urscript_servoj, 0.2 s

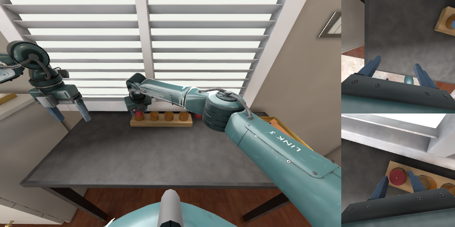R joints 89 -15 -90 45 -106 68 -146, 592 166 77, 39 21 -90, 49 -87 1, 54. L joints 107 67 -92 101 -81 101 -146, 436 357 165, 1 -1 -100, -1 -100 1, 90. Torso joints 254. Base. Head 0 38. Camera 116 0 435, 79 0 -62, 0 -100 0
servoj([1.5542, -0.2662, -1.5630, 0.7819, -1.8425, 1.1819, -2.5544]) # right
rq_move(130) # right
servoj([1.8616, 1.1775, -1.6043, 1.7637, -1.4122, 1.7683, -2.5488]) # left
rq_move(45) # left
set_torso([0.254])
set_base([0.000, 0.000, 0.0000])
set_head([-0.0002, 0.6641])

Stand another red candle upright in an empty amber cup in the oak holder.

servoj([1.5693, -0.2618, -1.5555, 0.7909, -1.8350, 1.1952, -2.5530]) # right
set_head([-0.0030, 0.6655])
